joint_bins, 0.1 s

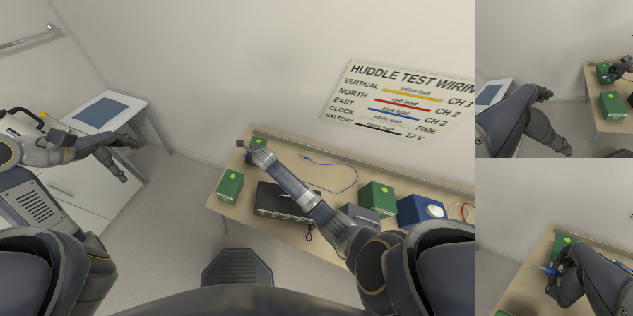R joints 31 30 -70 86 1 -61 79, 562 -58 137, 17 39 -91, 91 -41 -1, 2, tips 18 34 106, 20 57 108, 6 46 62, -10 44 56, -22 42 51. L joints 69 43 -27 123 67 -116 17, 373 301 390, 0 -34 -94, -100 1 0, 96, tips 15 12 123, 21 -106 124, 4 -106 125, -13 -107 122, -28 -104 102. Torso joints 735. Base. Camera 107 -2 766, 58 -1 -81, -2 -100 0

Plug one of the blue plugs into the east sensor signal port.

128 128 128 128 128 128 128 1 128 128 128 128 128 128 128 128 128 128 128 128 128 128 128 128 128 128 128 128 128 128 255 128 128 128 128 128 128 128 128 128 128 128 128 128 128 128 128 126 135 124
